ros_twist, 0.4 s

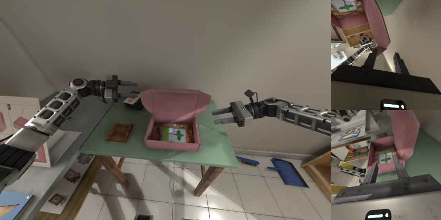R 498 -202 147, 4 93 -37, 100 -5 0, 46. L 559 176 239, 33 -92 -20, 84 19 51, 46. Base. Head 4 41. Camera 124 6 505, 75 5 -66, 7 -100 0

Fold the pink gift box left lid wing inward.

right_twist: {linear: {x: 0.134, y: -0.025, z: 0.135}, angular: {x: -0.18, y: 0.03, z: -0.17}}
right_gripper: {position: 0.046}
left_twist: {linear: {x: 0.022, y: 0.027, z: -0.082}, angular: {x: 0.12, y: 1.10, z: 0.50}}
left_gripper: {position: 0.046}
cmd_vel: {linear: {x: 0.000, y: 0.000}, angular: {z: 0.000}}
head: {pan: 0.00, tilt: 0.00}
